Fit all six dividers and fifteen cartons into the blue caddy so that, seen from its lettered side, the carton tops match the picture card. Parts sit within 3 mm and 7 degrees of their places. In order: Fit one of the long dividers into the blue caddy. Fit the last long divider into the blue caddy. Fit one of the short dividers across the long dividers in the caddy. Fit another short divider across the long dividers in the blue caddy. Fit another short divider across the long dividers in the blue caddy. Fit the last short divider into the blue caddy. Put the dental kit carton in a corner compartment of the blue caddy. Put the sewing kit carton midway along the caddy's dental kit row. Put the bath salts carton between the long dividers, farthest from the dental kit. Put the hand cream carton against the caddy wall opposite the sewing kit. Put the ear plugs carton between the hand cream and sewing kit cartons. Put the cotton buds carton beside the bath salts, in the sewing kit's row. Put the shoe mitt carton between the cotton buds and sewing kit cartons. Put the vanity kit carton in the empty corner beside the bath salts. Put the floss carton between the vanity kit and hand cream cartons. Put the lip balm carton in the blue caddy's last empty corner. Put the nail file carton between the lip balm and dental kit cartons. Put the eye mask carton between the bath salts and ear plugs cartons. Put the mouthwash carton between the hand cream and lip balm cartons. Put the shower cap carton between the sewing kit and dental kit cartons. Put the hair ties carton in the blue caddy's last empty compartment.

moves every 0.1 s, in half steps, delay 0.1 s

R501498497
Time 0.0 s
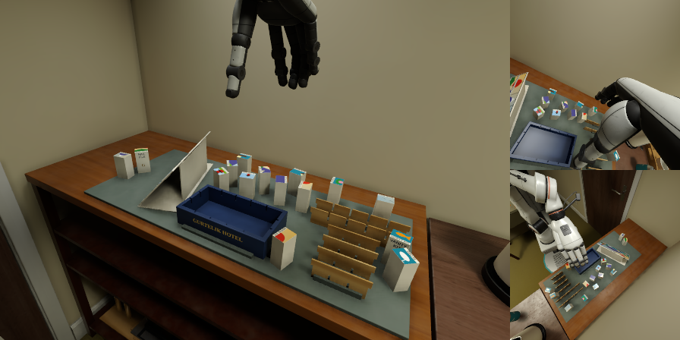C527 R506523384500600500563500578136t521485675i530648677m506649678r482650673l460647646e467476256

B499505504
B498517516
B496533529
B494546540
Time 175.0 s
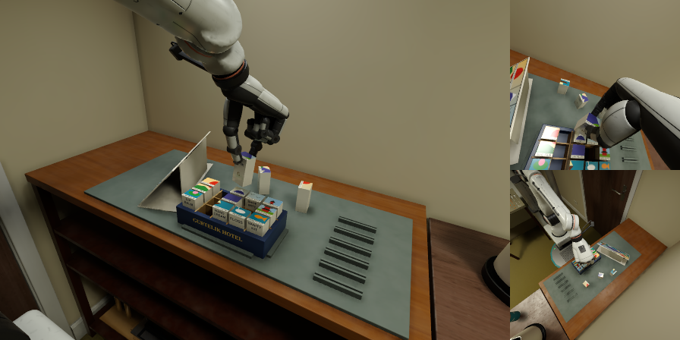C527 R499565394493600503568503573012t521543676i522590678m510564590r485560580l469560572e437476276

R521498439497470505500
R516500449497474505500
R512498463499480504500
R506500479
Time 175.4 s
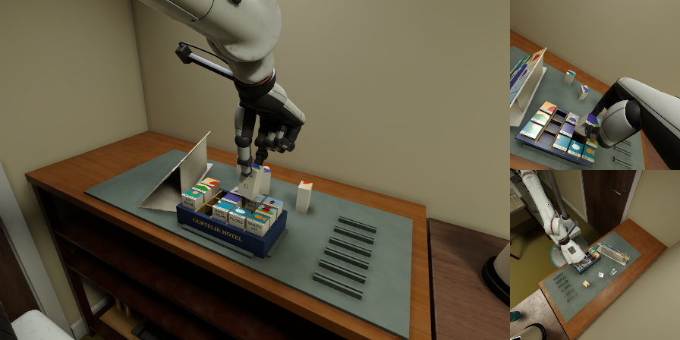C527 R503564381489599501550505586012t521543676i522590678m510564590r485560580l469560572e433476272

R501500491498496501500
R499500498
hold
hold
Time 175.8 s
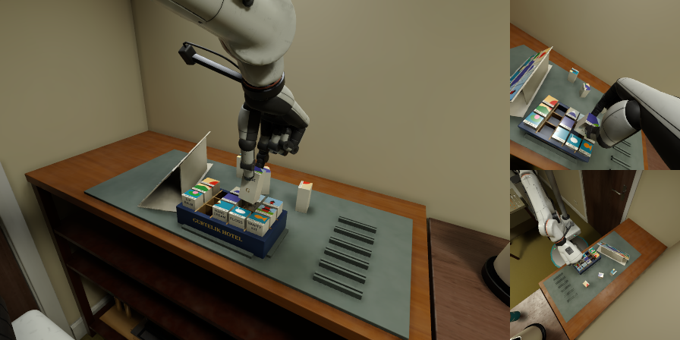C527 R504564378488599500546506589012t521543676i522590678m510564590r485560580l469560572e433476273

hold
hold
R500500500
hold
R499500498
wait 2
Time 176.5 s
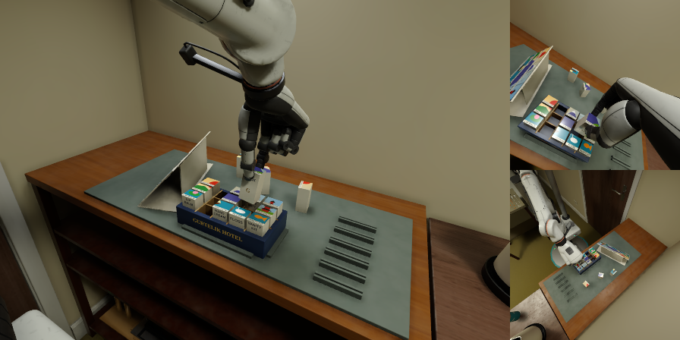C527 R504565378488599499546506589012t521543676i522590678m510564590r485560580l469560572e433476273

R498518499
R497536497502500501500
R497540497
R501532498
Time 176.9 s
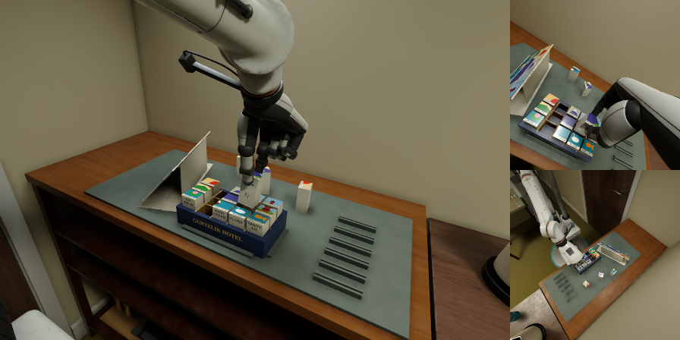C527 R503569378488599500545506589012t521543676i522590678m510564590r485560580l469560572e434476273

R501522498
R499514498
R502508499
R504506501499500498500
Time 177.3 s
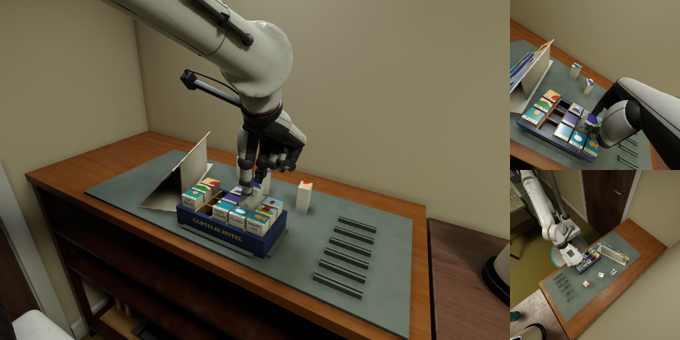C527 R503574378488599500545505589012t521543676i522590678m510564590r485560580l469560572e435476274

R495512497503500489500
R481520493506500479500
R479528492506500479500
R486530494505500484500
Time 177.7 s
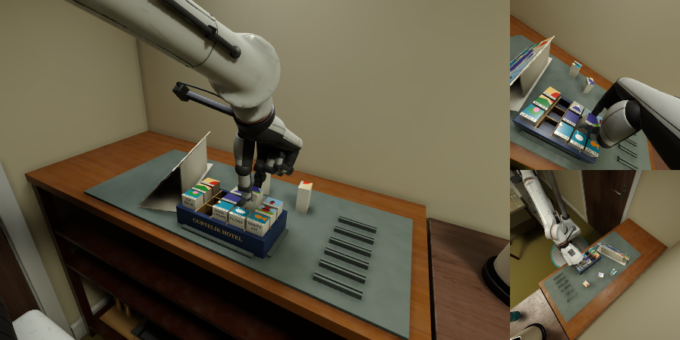C527 R503577378493600501546502589012t521543676i522590678m510564590r485560580l469560572e433476272

R493522496
R498508499t501506499i501493498r500501499
R500502500t500502500i500498500r500501500
Rt500499500i500501500r500499500
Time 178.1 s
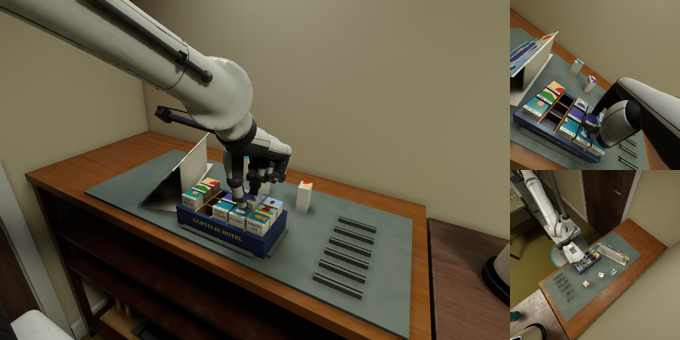C527 R501582377503600505545495589012t521543676i522590678m510564590r486560580l469560572e431477269

Rt500499500r500499500
Rt500498500i500502500
Rt500497500i500502500
Rt500494500i500504500
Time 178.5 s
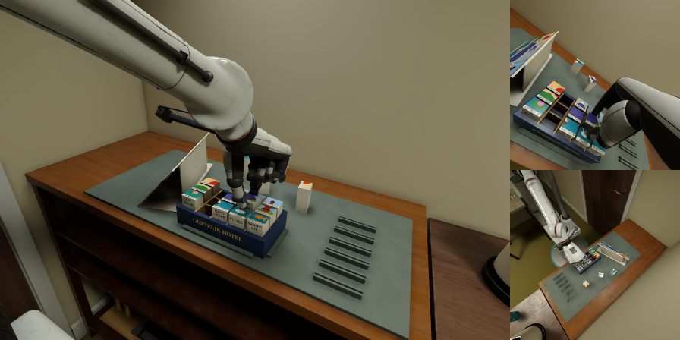C527 R501582377502600505545495589014t521543676i521592678m510564590r486560580l469560572e431477269

Rt500494500
Rt500493501
hold
hold
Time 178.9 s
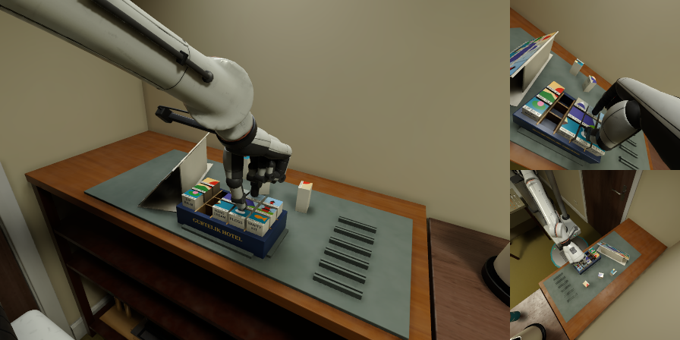C527 R501582377502600505545495589019t521539676i521596678m510564590r486559580l469560572e431477269

Rt500496500l499500500
Rt500497500
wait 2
R498490513m500499504r500499503l501498503
R497478532500498500500t500497501i500501500m499498509r500499505l501499504
R496472562t500500501m499497511r500499505l501499506
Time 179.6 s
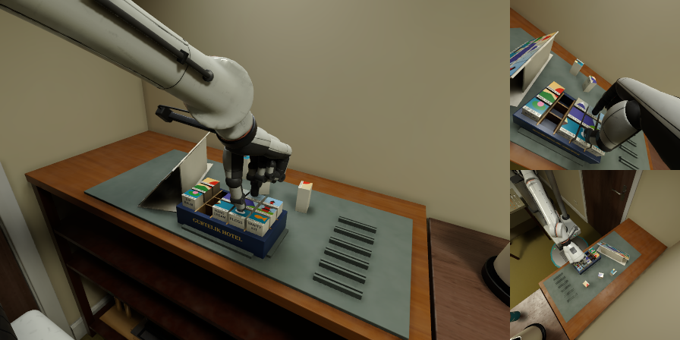C527 R501582378502600504545495589023t521536676i521596678m510564590r486559580l467560572e432476269

R493478588498498501500m500497506r500499509l502496505
R492488605498496501500t500502500m500499505l502497505
R490496612499496502500m500500503r500499506l501500504
R490498610501496502500r500500503l500501504
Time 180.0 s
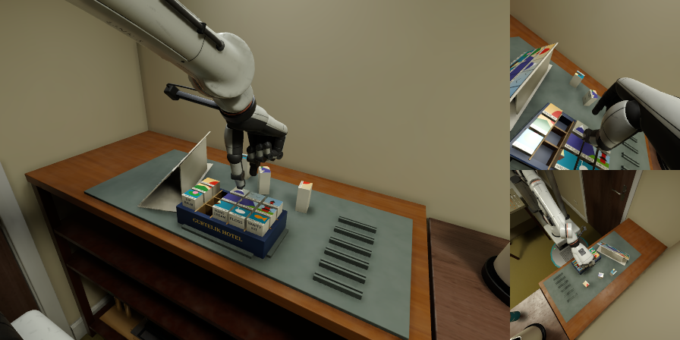C527 R499577396502600503544497590022t521535677i522598678m509560600r486557590l469555580e440476280

R490498612500496500500m500501503r500500503l500500503
R491498614
R491500609502498501500l501499501
R492506603502496501500m499501502l501500501
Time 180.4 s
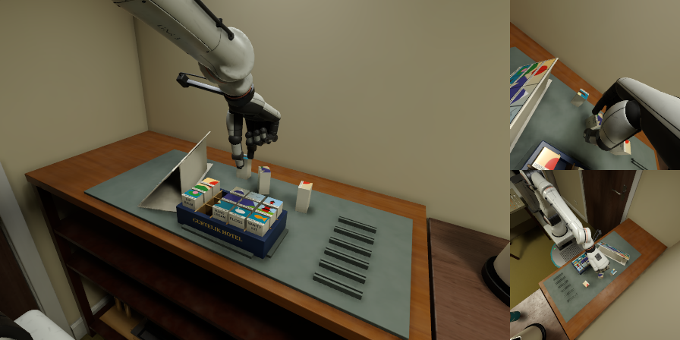C527 R497577421501600500542499591022t521536677i522598678m509561604r486557593l469556584e448479299

R494514596502496499500
R494516571502498499500
R498512542
R499504517
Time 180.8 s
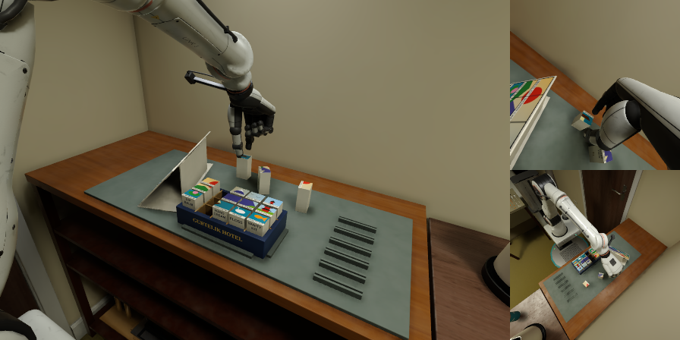C527 R496579441501600499539501592023t521536677i522598678m508561605r486557594l470555585e453485316

hold
hold
hold
hold
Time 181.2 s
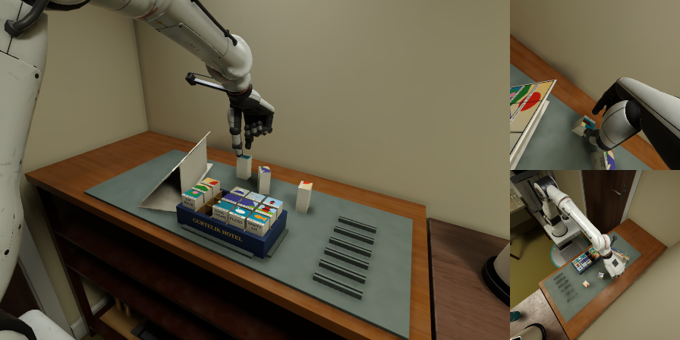C527 R496580443501600500540500592023t521536677i522598678m508561605r486557594l470555585e453486318

hold
R501496498
hold
R501496498
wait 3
R499506498
R499516498498500501500
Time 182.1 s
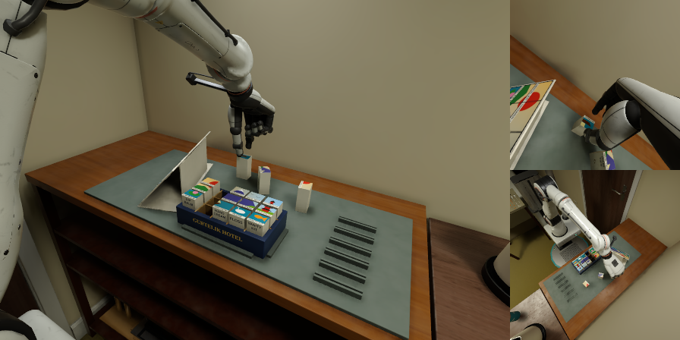C527 R496580443501600500540499592023t521536677i522598678m508561605r486557594l470555585e453486318

R499528498
R500530500t500503500i500496500
R499524498i500496499m500501499r500500499
R501512498t501507499i501492498m500500496r500500496l500501497
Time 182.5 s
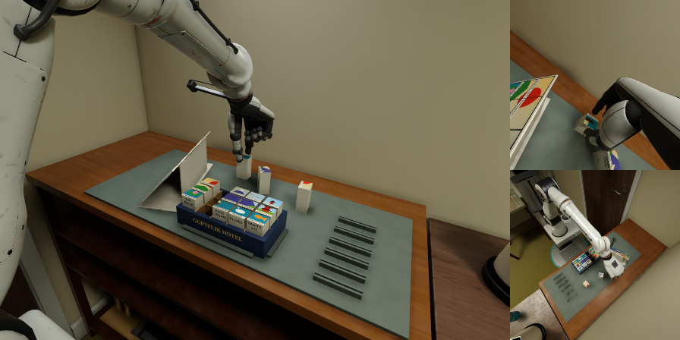C527 R496584443501600499539501592022t521536677i522598678m508561605r486557594l470556585e454487320

R501504496t500503500i500495500m500501500r499500500l501500500
Rt500504500r500500501l500500501
R499498498m500500503
Rt500503500i500497500
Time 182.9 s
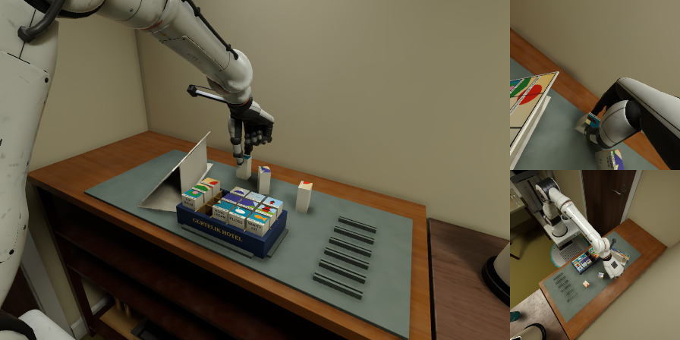C527 R496587443501600499540500592014t522541676i522592678m509562603r486557592l470556583e454488320

Rt500501500i500496499l500500499
Rt500505499i500492498m500500496r500500497l501500497
Rt501508498i501490497r500500496l501501496
R501496498t501509497m500500495r500500496l501501496
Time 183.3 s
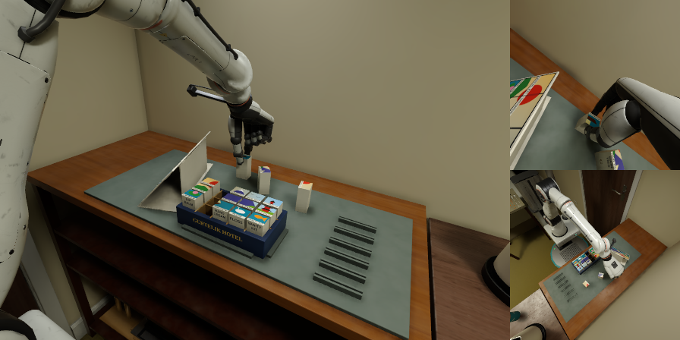C527 R496587443501600499540500592012t522542677i522590678m509562605r486557593l470556584e454488320

R501484498t500511497i501490497m500500495r500500496l501501496
R499468498i501491498r500500496l501501497
R498442492500508500500m500500496r500500496l501501497
R496422487500518500500t501510498m500500496r500501496l500501497
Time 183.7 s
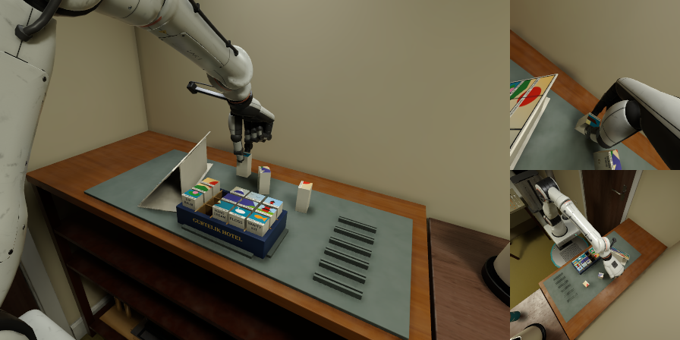C527 R496584443501600499540500592011t521543676i522589678m509562598r486557588l470557579e454487319

R492418475501534502500
R487428464499548502500m500500496r499501496l500501497
R485452458499558502500m500500496r499501496l500501497
R487476456498562501500
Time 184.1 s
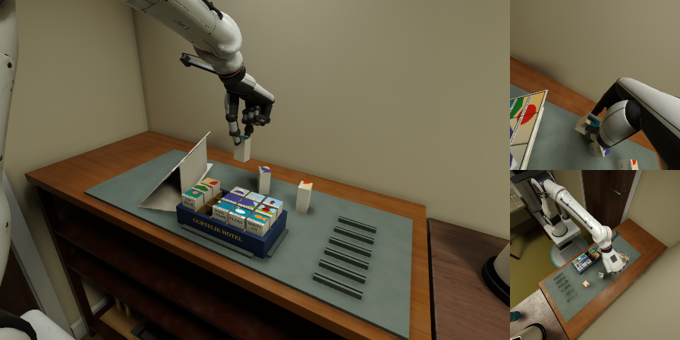C527 R495570440499600500556500583011t521543676i522589678m509562595r486558584l470558576e449483312

R489492455496562501500m500501497r500502498l500501498
R486496454499564502500
R485500452499564502500
R487500452499564502500m500501499r499502499
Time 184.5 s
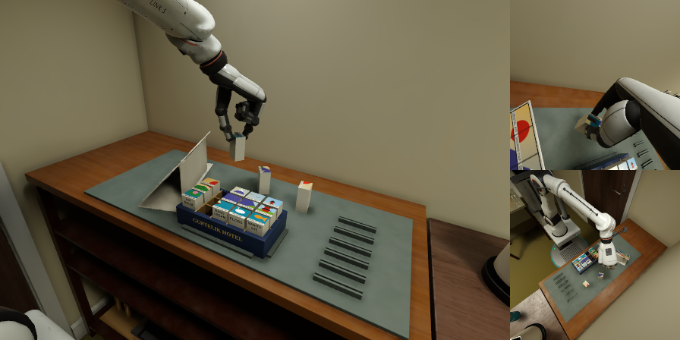C527 R492565431497600502587501549012t521543676i522589678m509563590r486559580l469560573e445482310

R488500453499562502500
R486502454497562503500
R487502452496564501500
R487500452498564501500
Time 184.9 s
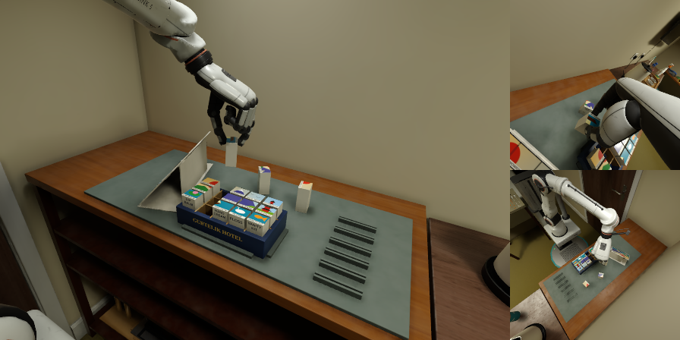C527 R488565420497600506600504497012t521543676i522589678m509564589r485561580l469560572e443482311

R486500454501562502500
R485500452501562502500
R487502452499564502500
R487500452499564502500
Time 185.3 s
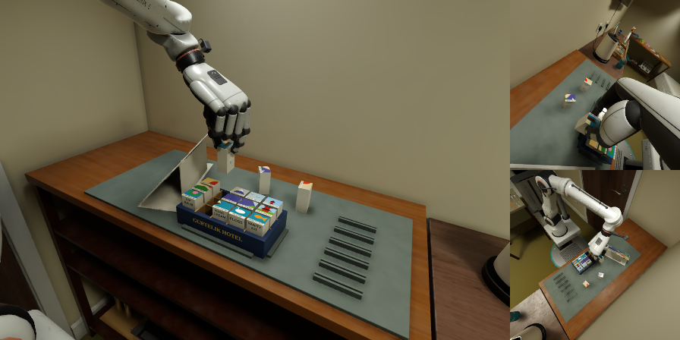C527 R485565410499600509587505452012t521543676i522589678m509564589r485561580l469560572e443484315

R485502452501564502500
R485500452500562500500
R485500452500564500500
R486500454500564500500
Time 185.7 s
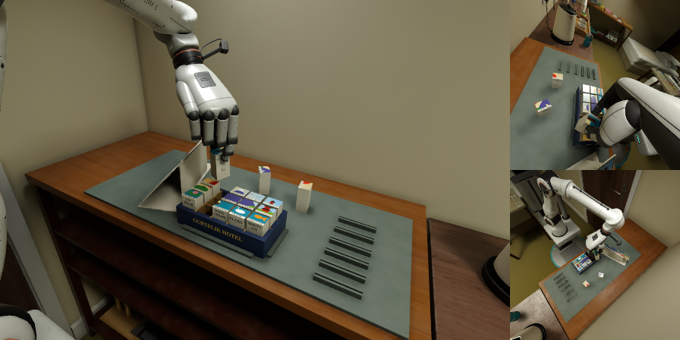C527 R482565400504599511555507417012t521543676i522589678m509564589r485561580l469560572e444485317

R486500454500564500500
R487500452502564501500
R485500450502564501500
R485500452500564500500
